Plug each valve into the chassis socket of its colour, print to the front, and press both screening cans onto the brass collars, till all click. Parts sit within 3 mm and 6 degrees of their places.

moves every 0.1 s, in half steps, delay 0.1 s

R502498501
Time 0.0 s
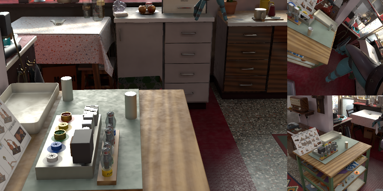C523 R571583658500600500401500512096t515488623i521606624m504606625r487607622l472604602e632464612

R502504501
R502516501e500516500
R503534499e500534500
R503550499e497548501
R503560499e493554505
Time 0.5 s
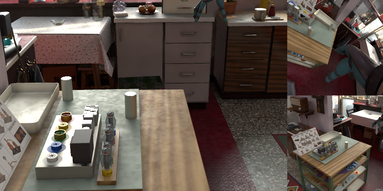C523 R571586658500600500401500512096t515488623i521606624m504606625r487607622l472604602e631466613

R502558501e494554504
R502554501e497552501
R502550501e500552500
R503550499e500552500
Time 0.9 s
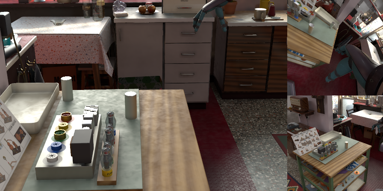C523 R571597658500600500401500512096t515488623i521606624m504606625r487607622l472604602e630478613

R503550499e503550499
R503544499e506550496
R502532501e512542495
Re510524494
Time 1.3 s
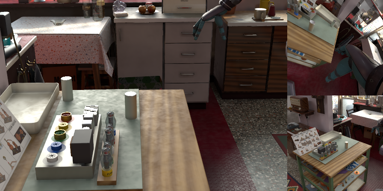C523 R571606657500600500401500512096t515488623i521606624m504606625r487607622l472604602e631486613

hold
hold
R503500499
hold
hold
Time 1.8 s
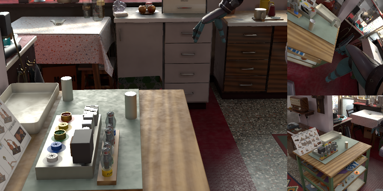C523 R571607657500600500401500512096t515488623i521606624m504606625r487607622l472604602e632488612

hold
B503504501
B508512504
B514523508
B520533511
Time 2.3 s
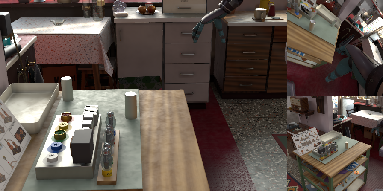C523 R568607654500600500401500512096t515488623i521606624m504606625r487607622l472604602e628488607

B526541514
B530546516
R500500500 B532551517
B533554518
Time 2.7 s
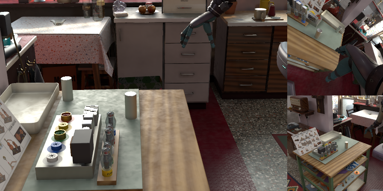C523 R552607632500600500400500507096t515488623i521606624m504606625r487607622l472604602e613488587

B534554518
B533552518
B531549517
B527544515
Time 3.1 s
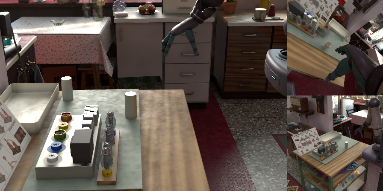C523 R535607606500600500400500502096t515488623i521606624m504606625r487607622l472604602e600488568

B523537513
B518528510
B512519506
B506509503
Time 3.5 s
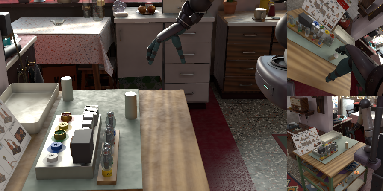C523 R522607585500600500400500498096t515488623i521606624m504606625r487607622l472604602e590488549

hold
hold
hold
hold
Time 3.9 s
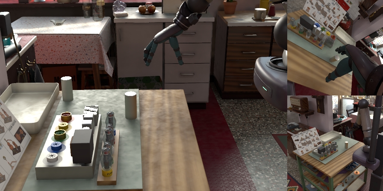C523 R521607583500600500400500498096t515488623i521606624m504606625r487607622l472604602e588488547

hold
hold
hold
hold
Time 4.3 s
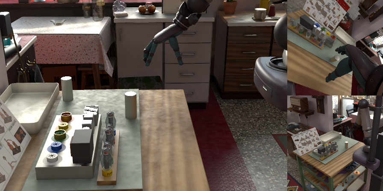C523 R521607582500600500400500498096t515488623i521606624m504606625r487607622l472604602e588488547

hold
Ri501500500r500487501l500497502
Ri502500500m501500500r500460494l502476507
Ri502500500m502500500r502439468l506444494
Rm502500500r503450451l507439465
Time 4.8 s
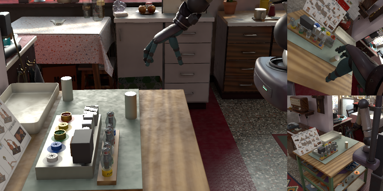C523 R521607582500600500400500498096t515488623i522605624m504606625r487577620l473588608e588488547

Rr502476457l504463454
Rr501495478l501491465
Rl500500488
Rt500502501i501497501m500498500r500500494l501501495
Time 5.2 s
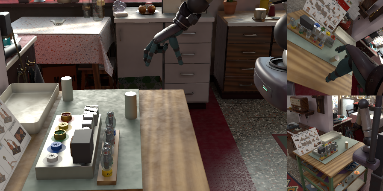C523 R521607582500600500400500498096t515488623i523606624m506606625r490540570l478538562e588488547

R492506489500502500500t500512501i500485501m500488500
R478514472500506500500t500511501
R455526447500514500500t500513501i500489500m500488500
R436536426500524500500t500512500i500490500m500488500
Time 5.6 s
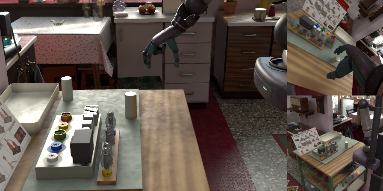C523 R518609580500600500400500500079t515499624i523591626m506595625r490540566l479539560e587488546

R428544416500534500500t500512500i500489500m500488500
R430544415500542500500t500511500i500489500m500488500
R438542421500546500500t500502500i500501500m500499500
R446536429500548500500t501516498i500494499m500492498r500501498l500500498
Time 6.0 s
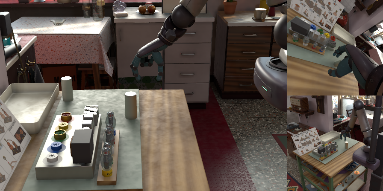C523 R504617564501600500403501524053t515512625i523579626m506581625r490540566l479539560e576493537

R449530435502548501500t500503500i500497500m500495500r500501500l500500499
R453526441501550503500t500503500l500500501
R457524448501550503500t500511498i500493499m500494499r501500500l501500500
R458524453499548502500t500499500i500499500m501500500r500500501l500500501
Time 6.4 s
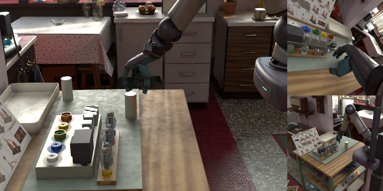C523 R497622555501600500412500548043t515518624i523576626m506576625r490541566l479539559e570499522

R461524457500548500500i500501500m500501500
R465524458500548500500
R466522459500548500500e477546451
R467520462500548500500e475546459
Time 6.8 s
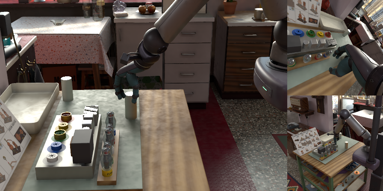C523 R490626547500600500430500571043t515518624i523576625m506576625r490540566l478539560e565507508

R470520465500548500500e473546465
R472520466500548500500e471548468
R472522466500548500500e469552472
R474522467500548500500e469554476
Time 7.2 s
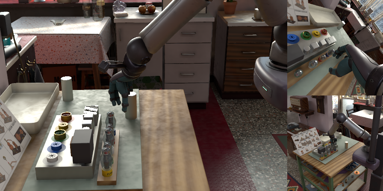C523 R484630540500600500453500588043t515517624i523576625m506576625r490540566l478539560e561515501

R473520469500546500500e467556482
R475520470500546500500e467556486
R476522473500548500500e462560491
R477524473500548500500
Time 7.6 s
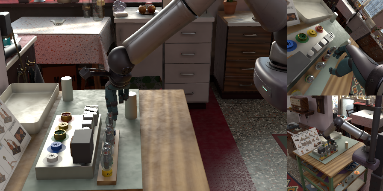C523 R479634534500600500480500598043t515517624i523576625m506576625r490540566l478539560e556524497

R482528478500542500500
R487532485500534500500
R493526492500522500500
R497514496500512500500
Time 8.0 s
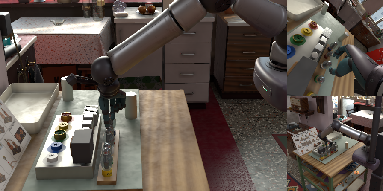C523 R475640530501600500506500600043t515517624i523576625m506576625r490540566l478539560e549536497

R500504500
hold
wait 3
R503496504
hold
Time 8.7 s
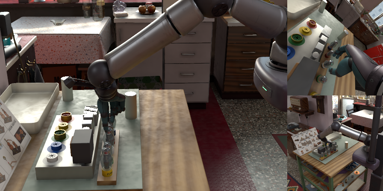C523 R475640530501600500508500600043t515517624i523576625m506576625r490540566l478539560e548538497

hold
R503498504
hold
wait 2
R501516503
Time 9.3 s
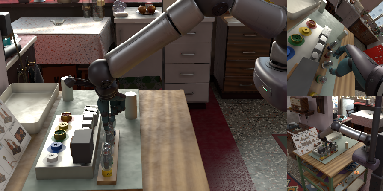C523 R475640530501600500508500600043t515517624i523576625m506576625r490540566l478539560e548537497

R501534503
R504540502
R504532502
R504518502
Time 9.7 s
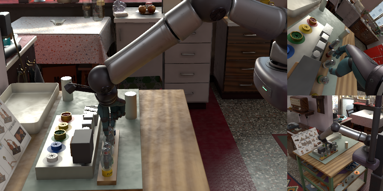C523 R475646530501600500508500600043t515517624i523576625m506576625r490540566l478539560e547541496

R501508503
hold
hold
hold
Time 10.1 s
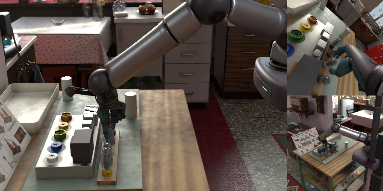C523 R475647530501600500508500600043t515517624i523576625m506576625r490540566l478539560e546542496

Rt500506500i500494500m500495500
R504500502t500512500i500488500m500489500
Rt500512500i500488500m500489500
Rt500510500i500495500m500490500
Rt500503500i500495500m500496500
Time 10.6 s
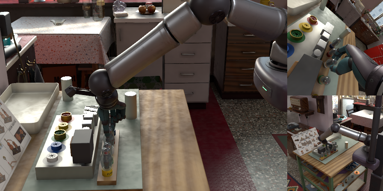C523 R475647530501600500508500600021t515528625i524565626m506564625r490540566l478539560e546542496

Rt500504498i500496499m500499499r500500499
Rt501516495i499490497m500494497r500500497l501500497
R501496503t503527490i498487495m500489495
R501478503t503528489i498486495m500488495r500500497
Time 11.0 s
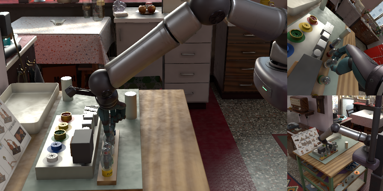C523 R475647530501600500508500600018t515530624i524563625m506563625r490540565l479539558e546542496

R501454503t504529488i497484494m499486494r500500497l501500497
R498420499499494502500r500500497
R493392496499488502500i497483494m499485493r500500497
R486382491500474500500t505529488r500500497l500500498
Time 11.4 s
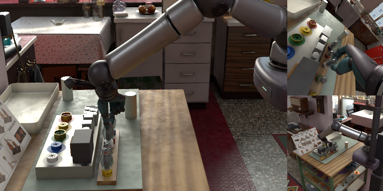C523 R475639530500600500506500600017t515531624i523563625m505563625r490540561l479539555e548538497

R481388489500464500500t505530487i498482493m500485493l500500498
R476408486500456500500r500501497l500501498
R471428486500452500500t504529488l500501498
R472448484500452500500t504528489i496483494m500486494
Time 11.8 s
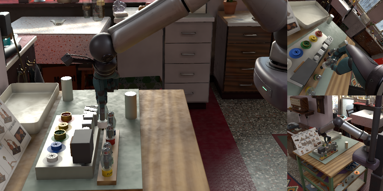C523 R470619528500600500481500598017t515531624i525563625m506563625r490541558l479540552e556523499

R472460484500452500500
R474468485500452500500t504526490i496484495r499501499l500501499
R471474486500452500500t504525490m499487494
R472480484500452500500t504524491i498485495r500501499
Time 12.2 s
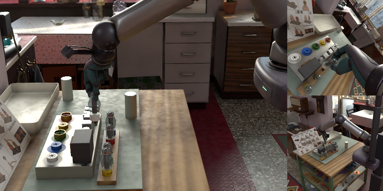C523 R466614525501600500457500590017t515531624i524563626m507563625r490541557l478541551e558519500

R471484486499452502500t504523492m499488495r500502499l500501500
R474488485499452502500t503522492m500489495
R474490485499452502500i497486495
R472492484500452500500t503521493m500490496
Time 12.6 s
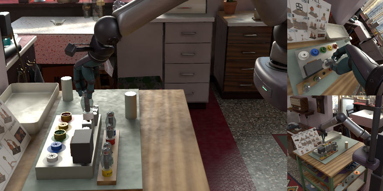C523 R460611522500600500430500571017t516531624i524563626m506563625r490543556l478542551e558515506

R472494484500452500500
R471496486499452502500t503523492m499489495
R472498484499452502500
R472500484497452501500
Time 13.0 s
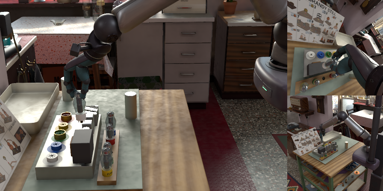C523 R455611519500600501412500548017t516530624i524563626m506563625r490543556l478542551e556513512

R472500484498452499500t503525491i498485495m500489495
R473500487500452500500
R473502487499452502500
R474504485499452502500
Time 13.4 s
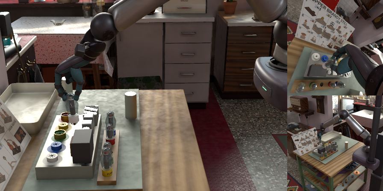C523 R450611516501600501403501525017t516530624i524563626m506563625r490543556l478542551e553513520

R474506485497452501500
R474508485498452499500
R473506487499452502500
R473508487499452502500
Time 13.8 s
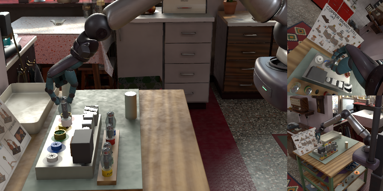C523 R445613513501600500400501496017t516530624i524563626m506563625r490543556l478542551e548516532

R473510487499452502500
R475514488498452499500
R475518488498452499500
R475522488498452499500
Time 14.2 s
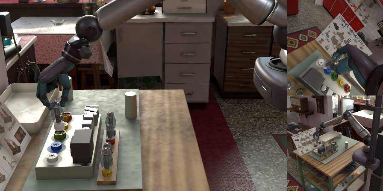C523 R440615510501600501406501467017t516530624i524563626m506563625r490543556l478542551e542524545

R478528487499452502500
R479538488499452502500
R481548489499454502500
R487556494499462502500
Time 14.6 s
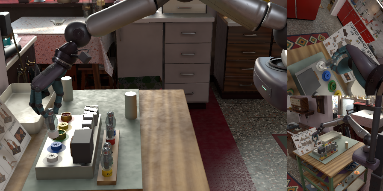C523 R435622507500600501421501439017t516530624i524563626m506563625r490543556l478542551e534542554

R493556496500472500500
R500538500500484500500
R502518501
hold
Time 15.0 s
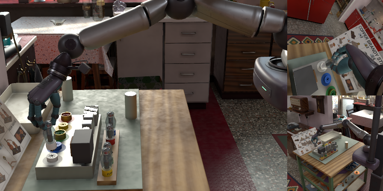C523 R434630507500600501429501429017t516530624i524563626m506563625r490543556l478542551e532551555

Rt502524491i497485494
hold
hold
Rt503526490i498484494
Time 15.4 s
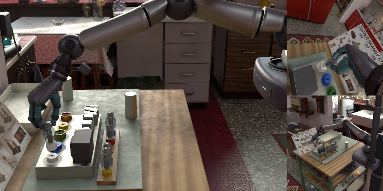C523 R434630507500600500429501429017t515530624i523563625m506563625r490543556l478542551e532551555

Rt503528489i498483494m499487494
R503498499
hold
hold
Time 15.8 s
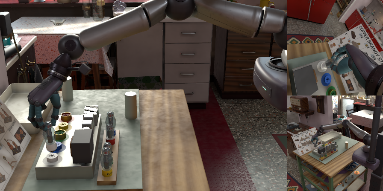C523 R434630507500600500429501429017t515531624i525563625m505563625r490543556l478542551e532551555

Rt503526490m500488495
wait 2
R503502504498498504500t503525491i497485494m500489495
R505506504
R505512504496500503500t503524491
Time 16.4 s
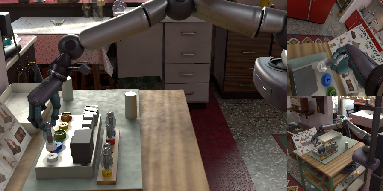C523 R434630507499600500430500429017t515530624i525562625m505562625r490543556l478542551e532552555

R503516504
R503520504
R504524502
R504526502
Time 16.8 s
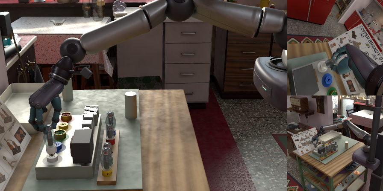C523 R434633507499600499430498429017t515530624i525562625m505562625r490543556l478542551e532553556

R504526502
R504524502
R506524501t504526490i496485494
R506528501t504527490i496484494m500489495
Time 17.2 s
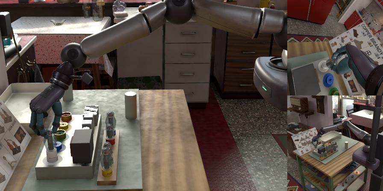C523 R434636507498600499429498429017t515530624i525562625m505562624r490543556l478542551e531555556

R506532501t504529489i496483494m500488495
Rt504531487i498484494m500486494
Ri498483494
R504518500t504532486
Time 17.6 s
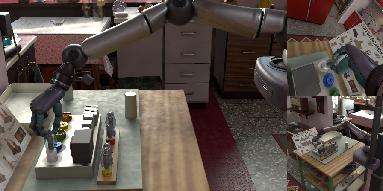C523 R434637508497600498429497429017t515530624i523562625m505562624r490543556l478542551e531556556

R504508500i497484494
R503498499
R503490499
R503488499
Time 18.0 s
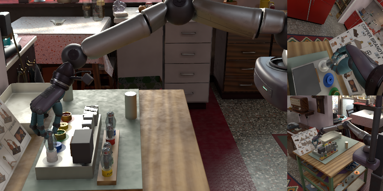C523 R434637508498600499429498429017t515530624i524562625m505562625r490543556l478542551e531555556

Rt503531487
Rt503529488i497485495m501487494
Rt503528489m501488495
Rt503527490i498486495m501489495
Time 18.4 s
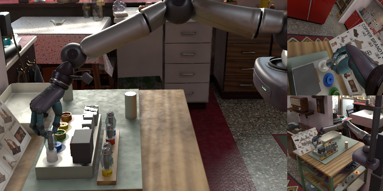C523 R434636508499600499430498429017t515530624i524562625m505562625r490543556l478542551e531555556

Rt502525490
R503492499t501513496i499493498m500495498
R503494499t499500500i499500500m499500500
R503484499t500498500i499503500m499502500
R504462500500498500500t500497500i499505500m500505500e503490504
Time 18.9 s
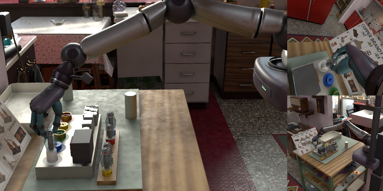C523 R434636507498600499429498429020t515528624i524563626m506562625r490543556l478542551e531554556

R527456495502490501500t500492500i500511500m500511500r500499502l500499501
R563468490503474499500t500489500i500511500m501511500r500496504l501498505
R595488484501462498500t500492500m500508500r500499505l500499503
R613504482501454498500r500499503l501499505
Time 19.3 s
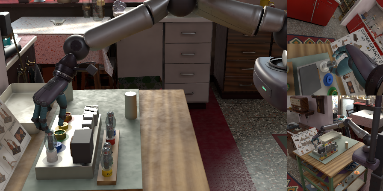C523 R442630506499600500439499421042t515518624i524575625m506574625r490541560l478540554e534547562

R619512480501452498500m500502500r500501504l501499504
R620518478501452498500
R620520478499452497500t500501500r500501503l500499502
R617526479499452497500t500501500r500500502l500500502
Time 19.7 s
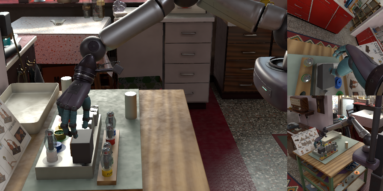C523 R463633502499600500463500407044t515517624i524576625m506576625r490541564l479539558e538544571

R600532482501458498500l500500501
R571542488501468498500r500499501
R539540492501480498500r500499501
R517526497
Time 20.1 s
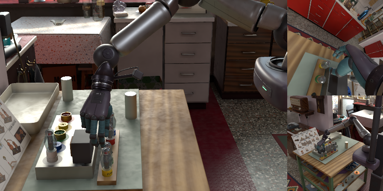C523 R476639499500600500484500401043t515518624i524576625m506576625r490541565l478539559e539546575

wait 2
R504498502
hold
R502502501
R501516503
